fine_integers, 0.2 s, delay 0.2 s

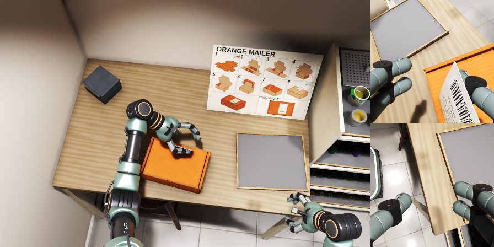R 405 -165 210, 27 39 -88, 96 -4 28, 44, tips 0 -31 146, 12 30 146, -12 30 147. L 554 214 181, -5 -79 -61, -91 29 -29, 43, tips 0 31 145, 12 -30 146, -12 -30 146. Base. Camera 82 98 1398, 41 12 -91, 27 -96 0
40529,-16526,21018,-20791,-21155,-7411,4388,0,-3093,14580,1152,3038,14641,-1151,2971,14685,55434,21420,18138,13001,-20588,9672,4328,0,3082,14506,1152,-2954,14629,-1151,-2958,14634,0,0,0

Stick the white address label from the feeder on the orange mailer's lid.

40460,-16502,21044,-20792,-21160,-7417,4381,0,-3094,14586,1152,3073,14638,-1151,2933,14671,52587,21541,15979,13374,-20173,9181,4377,0,3093,14501,1151,-2916,14663,-1152,-2931,14688,16,19,-1
